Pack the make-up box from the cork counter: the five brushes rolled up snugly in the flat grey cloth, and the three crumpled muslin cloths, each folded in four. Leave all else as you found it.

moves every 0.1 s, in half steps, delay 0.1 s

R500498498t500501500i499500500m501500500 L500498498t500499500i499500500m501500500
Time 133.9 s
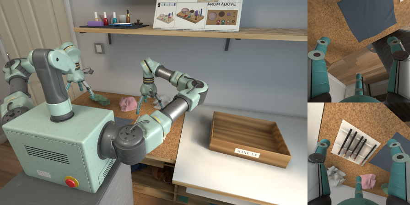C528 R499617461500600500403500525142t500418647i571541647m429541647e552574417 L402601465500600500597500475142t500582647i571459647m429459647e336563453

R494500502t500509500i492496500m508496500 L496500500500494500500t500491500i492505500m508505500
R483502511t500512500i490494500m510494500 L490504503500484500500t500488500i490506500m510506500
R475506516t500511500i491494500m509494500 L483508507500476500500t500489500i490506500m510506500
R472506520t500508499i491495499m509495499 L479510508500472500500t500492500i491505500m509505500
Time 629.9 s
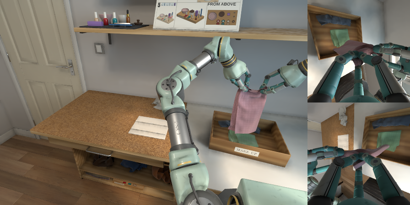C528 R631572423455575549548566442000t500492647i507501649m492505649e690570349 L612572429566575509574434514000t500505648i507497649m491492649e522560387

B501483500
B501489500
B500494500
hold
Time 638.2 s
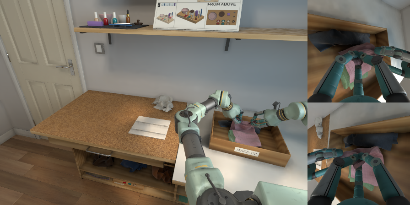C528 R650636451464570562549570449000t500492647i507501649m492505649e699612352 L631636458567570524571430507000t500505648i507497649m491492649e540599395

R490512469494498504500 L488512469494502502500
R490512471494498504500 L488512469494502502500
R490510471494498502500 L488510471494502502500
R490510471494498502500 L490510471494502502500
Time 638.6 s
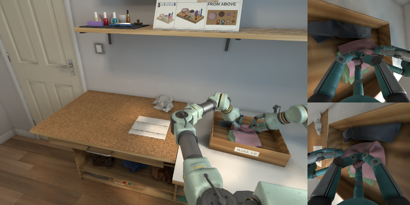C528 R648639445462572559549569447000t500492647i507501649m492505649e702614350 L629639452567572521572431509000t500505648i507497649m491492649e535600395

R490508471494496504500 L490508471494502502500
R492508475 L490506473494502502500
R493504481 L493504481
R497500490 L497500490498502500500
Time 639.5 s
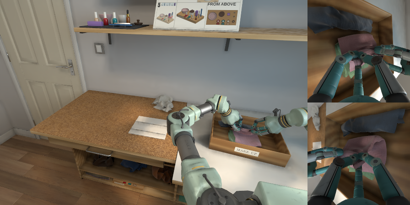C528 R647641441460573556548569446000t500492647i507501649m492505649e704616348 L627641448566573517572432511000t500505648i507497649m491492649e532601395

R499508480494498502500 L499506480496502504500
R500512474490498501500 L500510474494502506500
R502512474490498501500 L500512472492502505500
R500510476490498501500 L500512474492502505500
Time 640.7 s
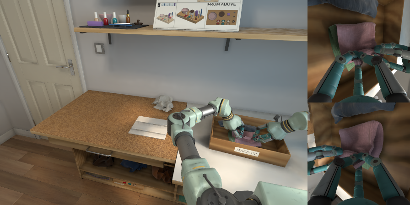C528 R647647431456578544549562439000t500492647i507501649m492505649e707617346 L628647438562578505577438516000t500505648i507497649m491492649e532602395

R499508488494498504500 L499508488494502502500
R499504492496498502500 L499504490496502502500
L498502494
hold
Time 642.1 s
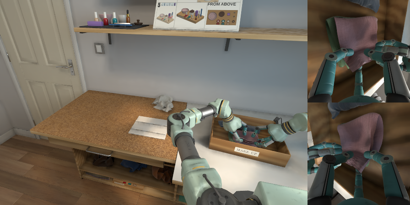C528 R646649429454579541548561437031t500476647i520512647m480512646e708618345 L627649436561579502578439517030t500523647i520488647m480489647e532602395

R498494494 L496494494
R498490494 L496492494
R500486494 L496486496
R500478494 L496478496
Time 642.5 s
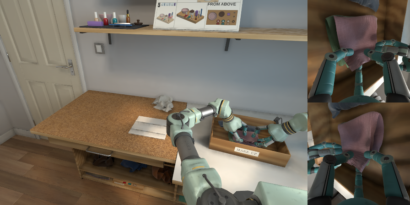C528 R646648428454579541549561437031t500477647i520512646m480512647e708617345 L627648435561579502578439517030t500523647i520488647m480488647e531602395

R500472494 L496472496
R500466494 L496466496
R500462496 L496462496
R502458496 L496458496
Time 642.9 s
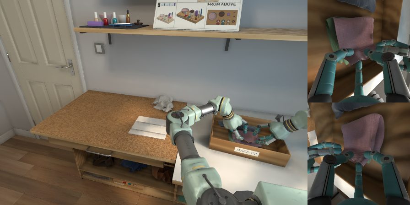C528 R646644427454579541549561437031t500477647i520512646m480512647e709615345 L626644435561579502578439517030t500523647i520488647m480488647e531600395

R504454496 L496454498
R504450496 L496450500
R504446498 L494444502
R506438498 L494438502
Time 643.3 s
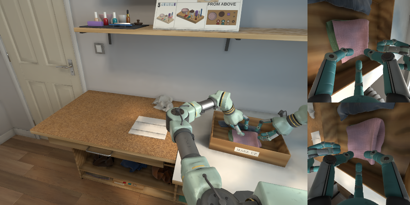C528 R647636427454579541548561437031t500477647i520512646m480512647e709611345 L626636435561579502578439517030t500523647i520488647m480488647e531596395

R506432498 L494432504
R508426499 L494428504
R508428501 L494428504
R506448498 L496448502
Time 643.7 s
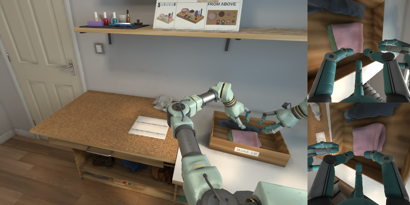C528 R649625427454579541548561437031t500477647i520512646m480512647e709604346 L625625436562579502578439517030t500523647i520488647m480488647e531589394

R502472498 L498472500
hold
hold
hold
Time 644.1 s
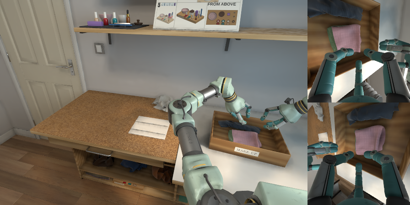C528 R649620428454579541549561437031t500477647i520512646m480512647e708600346 L624620437561579502578439517030t500523647i520488647m480488647e532586394

hold
B500505500
B500513500
B500523500
B500532500
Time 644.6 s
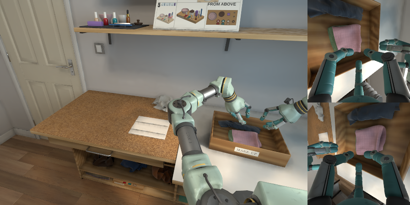C528 R648620428453579541548561437031t500477647i520512646m480512647e706600347 L623620437561579502578440517030t500523647i520488647m480488647e530586394

B500541500
B500549500
B500556500
B500562500
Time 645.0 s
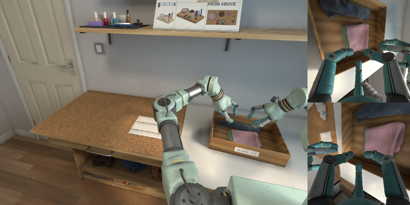C528 R631620432454579541548561437031t500477647i520512646m480512647e690600351 L607620441561579502578439517030t500523647i520488647m480488647e514586398

B501566500
B501569501
B500571501
B500572500
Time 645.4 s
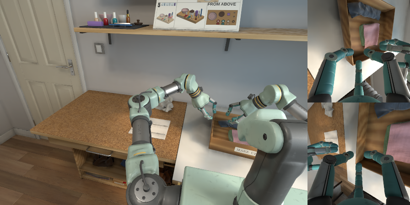C528 R605620439454579541549561437031t500477647i520512646m480512647e664600358 L580620448561579502578439517030t500523647i520488647m480488647e488586405

B500571500
B500569500
B500566500
B500561500
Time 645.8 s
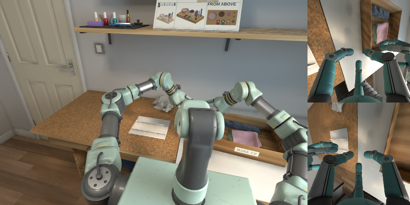C528 R572620447454579541549561437031t500477647i520512646m480512647e628600367 L547620456562579502577439517030t500523647i520488647m480488647e452586414

B500555501
B500548501
B500541500
B500532500
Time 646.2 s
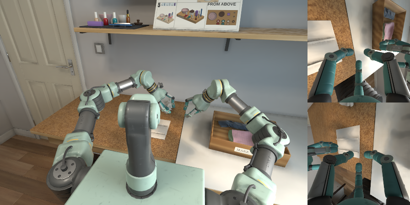C528 R552620452454579541549561437031t500477647i520512646m480512647e612600371 L527620461562579502577439517030t500523647i520488647m480488647e436586418

B500523500
B500513500
B501506501
B504507506
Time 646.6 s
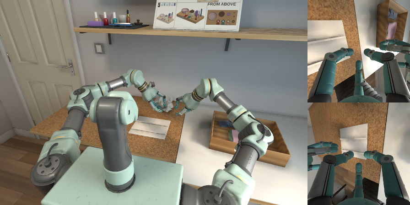C528 R542620455454579541549561437031t500477647i520512646m480512647e602600374 L517620464562579502577439517030t500523647i520488647m480488647e426586421

B509516514
B513528522
B517538530
B521546537
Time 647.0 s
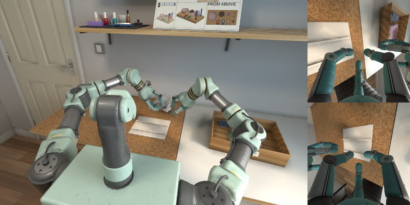C528 R534620461452578539550561439031t500477647i520512646m480512647e594600383 L509620469561579504577440520030t500523647i520488647m480489647e416586423

B524553542
B526558546
B528561549
B528562551
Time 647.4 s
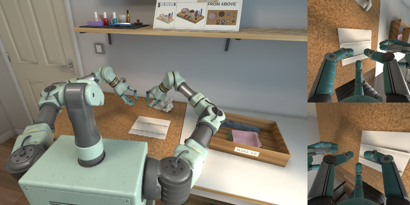C528 R489620482447579532559561447031t500477647i520512646m480512647e556600416 L463620487560579512573439530030t500523647i520488647m480489647e375586429

B528563551
B527561549
B526557546
B523552542
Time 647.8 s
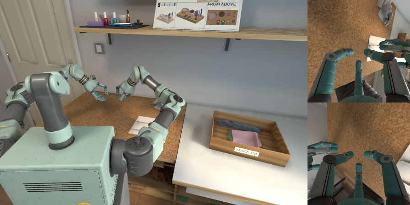C528 R446620497444579525565561455031t500477647i520512646m480512647e527600437 L420620498558579520569439539030t500523647i520488647m480489647e345586429

B520545537
B516536530
B512526522
B508516513
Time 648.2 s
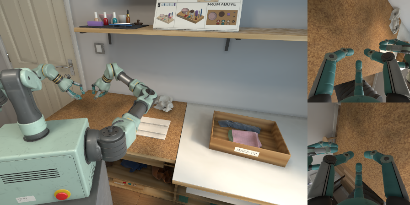C528 R405620504442579518570560463031t500477647i520512646m480512647e492600455 L379620502556579527563439547030t500523647i520488647m480489647e312586425

hold
hold
hold
hold
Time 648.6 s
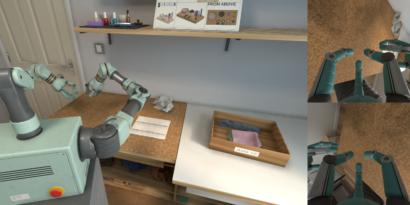C528 R401620505441579517571561464031t500477647i520512646m480512647e490600456 L375620502555579528563439548030t500523647i520488647m480489647e310586424

hold
hold
hold
hold
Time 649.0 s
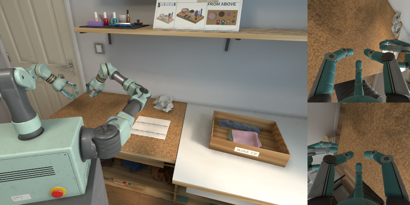C528 R401620505441579517571561464031t500477647i520512646m480512647e489600456 L375620502555579528563439548030t500523647i520488647m480489647e310586424

R506496498t500499500
R532498504505500492500t500495500i504502500m496502500
R561498513509502487500
R583500518513502481500i503502500
